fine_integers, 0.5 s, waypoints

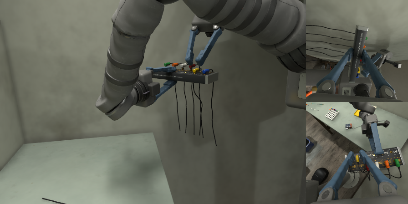R 328 271 315, -9 64 -77, 99 14 0, 18. L 407 295 262, 14 -99 9, -2 8 100, 24. Camera -161 899 417, 71 -65 -28, -69 -73 -5
32758,27093,31529,-16728,-19206,-6085,1813,40661,29502,26169,14833,966,1177,2403

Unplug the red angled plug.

32748,27087,31535,-16720,-19194,-6106,1813,40808,29451,28345,14790,986,1134,0
